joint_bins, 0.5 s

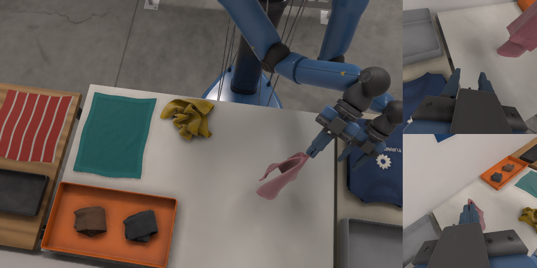R joints -51 51 81 -59 -109 50, 588 132 1267, 69 -43 -58, -52 -85 1, 3. L joints 31 8 114 36 -96 -47, 533 337 1024, 59 -33 -74, -48 -88 0, 44. Torso joints 742. Base. Camera 833 -124 2039, -31 -6 -95, -14 99 -1

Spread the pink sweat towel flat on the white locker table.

160 111 145 170 140 108 0 115 126 130 116 129 136 120 128 128 128 128
